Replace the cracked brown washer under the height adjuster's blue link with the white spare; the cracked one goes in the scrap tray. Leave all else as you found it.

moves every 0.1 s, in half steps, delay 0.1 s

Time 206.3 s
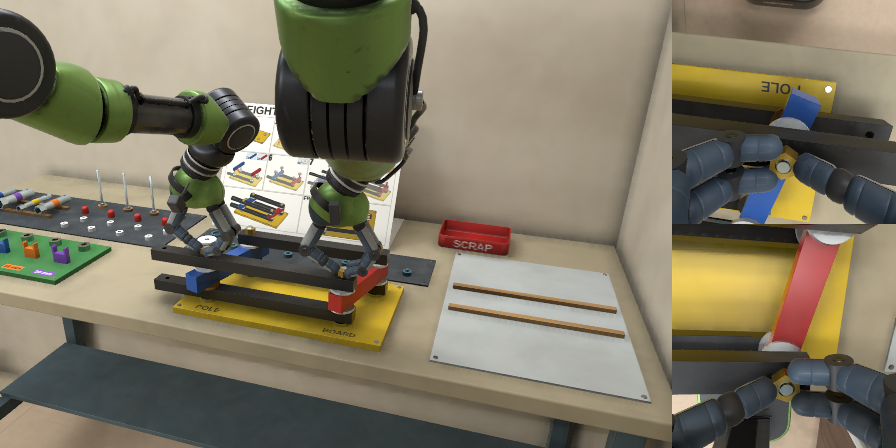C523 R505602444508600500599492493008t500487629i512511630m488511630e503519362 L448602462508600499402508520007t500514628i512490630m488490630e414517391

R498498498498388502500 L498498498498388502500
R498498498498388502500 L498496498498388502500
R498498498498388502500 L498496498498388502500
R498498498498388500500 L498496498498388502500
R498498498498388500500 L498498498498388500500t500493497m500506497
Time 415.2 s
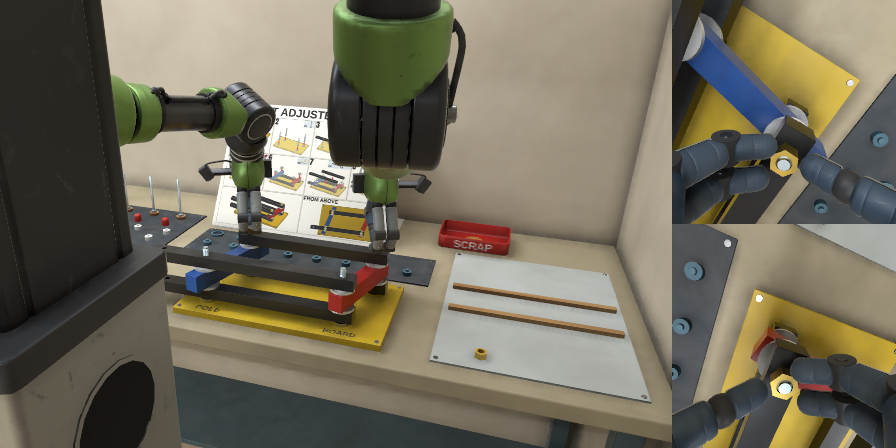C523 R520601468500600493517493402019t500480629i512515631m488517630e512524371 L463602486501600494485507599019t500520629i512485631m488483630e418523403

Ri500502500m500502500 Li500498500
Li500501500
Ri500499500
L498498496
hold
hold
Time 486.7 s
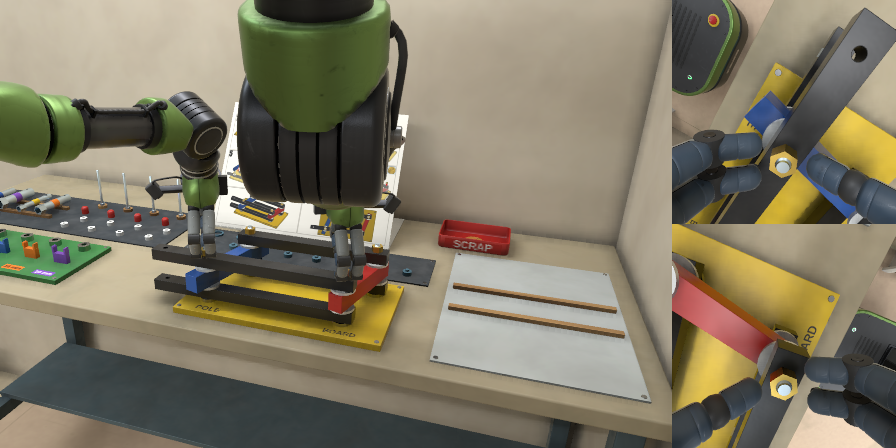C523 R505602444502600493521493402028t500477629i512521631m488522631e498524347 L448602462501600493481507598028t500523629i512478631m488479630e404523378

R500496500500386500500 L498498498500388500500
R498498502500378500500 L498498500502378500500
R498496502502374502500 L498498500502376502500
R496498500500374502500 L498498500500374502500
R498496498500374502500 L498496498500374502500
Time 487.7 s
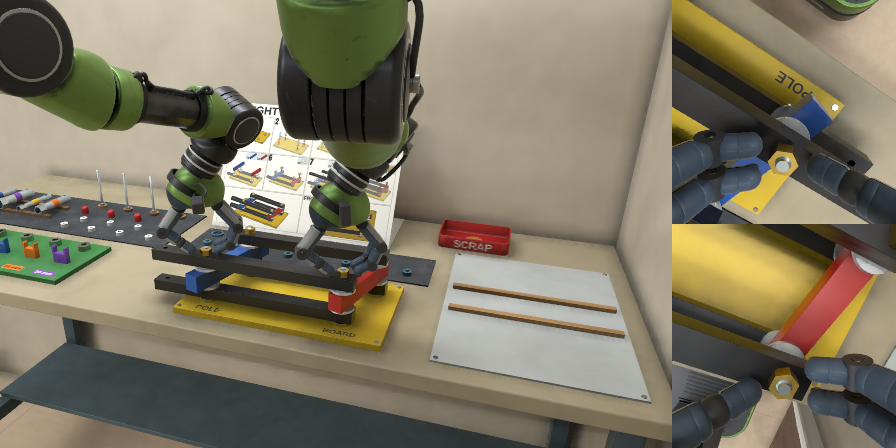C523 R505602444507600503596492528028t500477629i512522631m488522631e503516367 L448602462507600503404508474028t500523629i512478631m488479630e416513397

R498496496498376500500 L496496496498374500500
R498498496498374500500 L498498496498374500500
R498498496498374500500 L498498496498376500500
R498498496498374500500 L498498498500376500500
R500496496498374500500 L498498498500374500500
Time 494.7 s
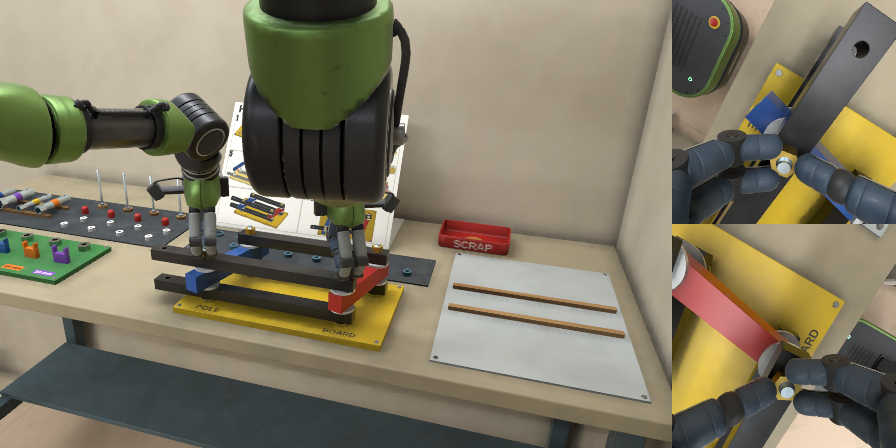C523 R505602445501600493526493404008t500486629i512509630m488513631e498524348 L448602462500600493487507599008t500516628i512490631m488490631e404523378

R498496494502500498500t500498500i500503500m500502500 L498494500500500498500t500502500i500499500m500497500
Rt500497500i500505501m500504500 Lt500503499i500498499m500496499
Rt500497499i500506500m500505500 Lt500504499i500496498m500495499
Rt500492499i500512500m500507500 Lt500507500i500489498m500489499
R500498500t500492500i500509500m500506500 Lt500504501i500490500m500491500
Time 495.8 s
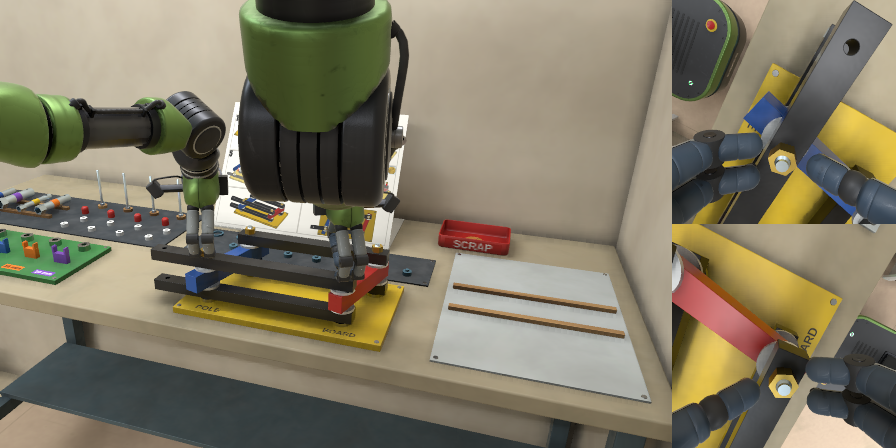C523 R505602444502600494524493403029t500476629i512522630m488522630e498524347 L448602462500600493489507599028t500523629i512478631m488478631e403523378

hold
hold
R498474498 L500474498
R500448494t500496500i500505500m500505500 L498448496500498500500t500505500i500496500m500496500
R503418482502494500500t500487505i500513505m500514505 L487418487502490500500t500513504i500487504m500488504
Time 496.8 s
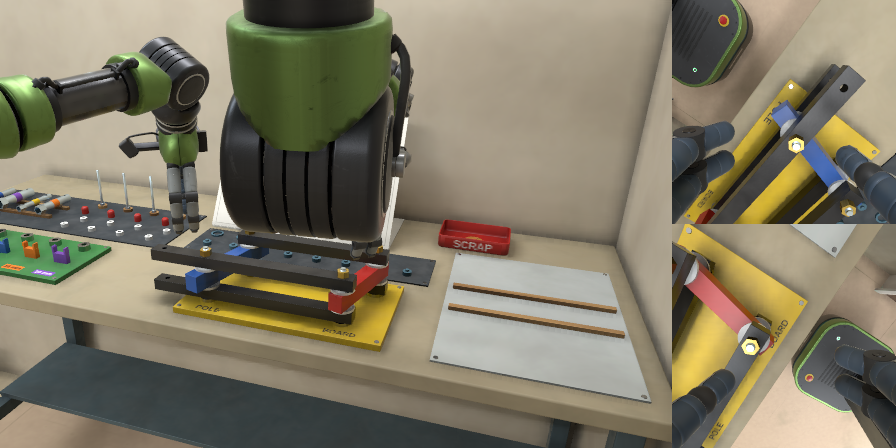C523 R508581434502600497537497407072t500455645i512544645m488545646e497526337 L440581455501600497469503595073t500547645i512456645m488457645e398525369

R517434425506470502500 L442434448506456504500i500497501
R514452445504476502500 L457452461504466504500
R508472467 L474472476
L487486489500490502500
hold
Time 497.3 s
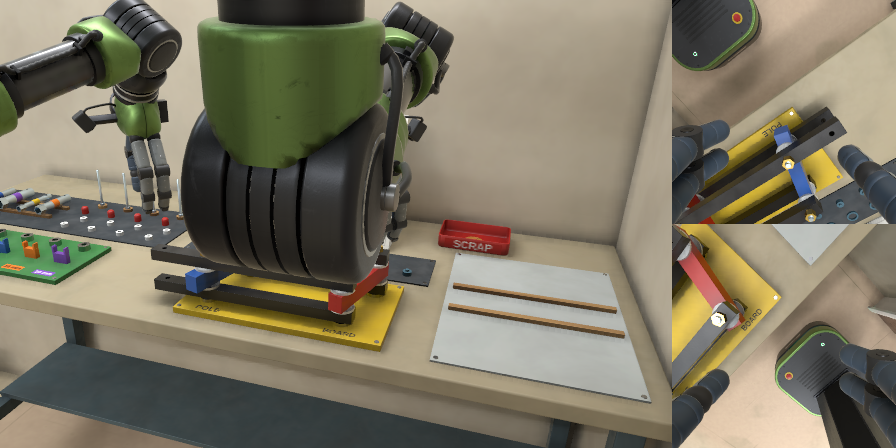C523 R511569422501600501553501415080t500451645i512548647m488548647e495527325 L431569446500600501446500584079t500548646i512453647m488452647e392527361

hold
hold
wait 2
R498500496 L498498498
R496500496 L496500498
hold
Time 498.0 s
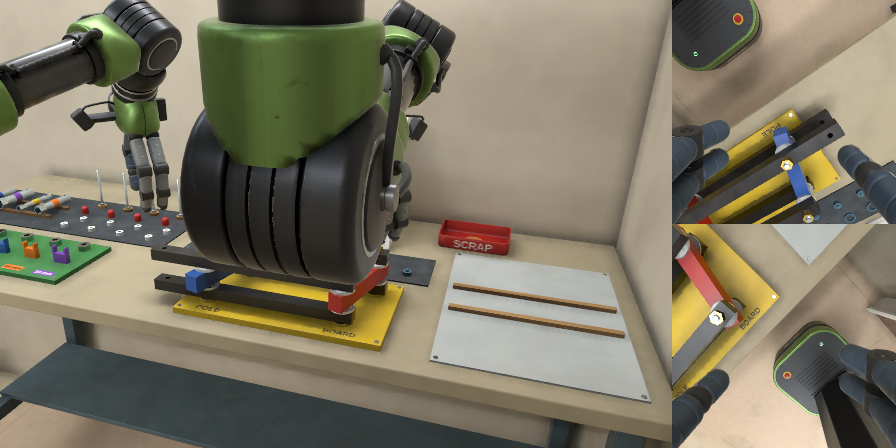C523 R512569422500600500554500416080t500451645i512548647m488548647e495527325 L430569446500600500445500584079t500548646i512453647m488452647e392527361

hold
hold
hold
hold
hold
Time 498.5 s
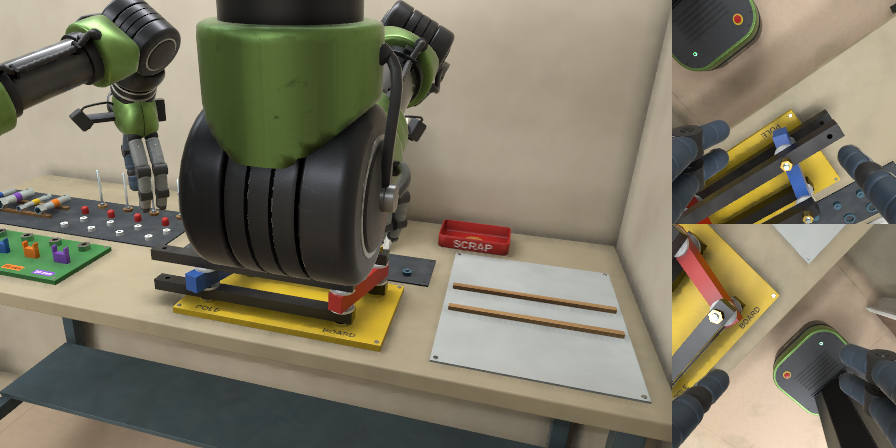C523 R511569421500600500554500416080t500451645i512548647m488548647e495527325 L430569446500600500445500584079t500548646i512453647m488452647e392527361

hold
hold
hold
hold
hold
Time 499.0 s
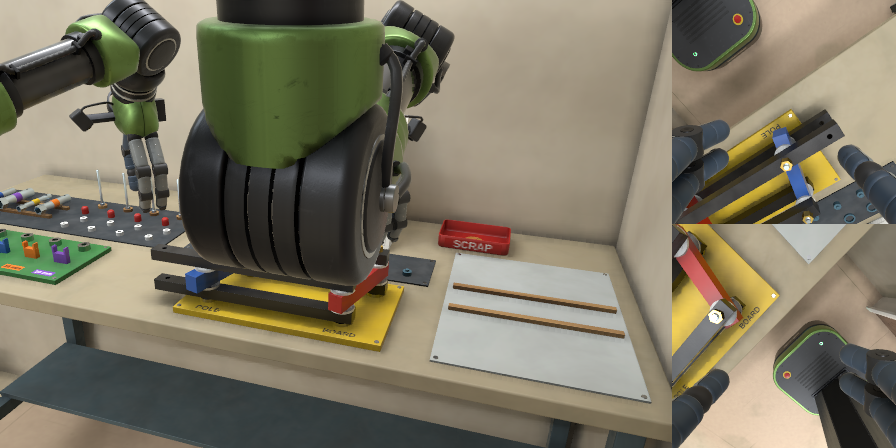C523 R511569421500600500554500416080t500451645i512548647m488548647e495527325 L430569446500600500445500584079t500548646i512453647m488452647e392527361

done
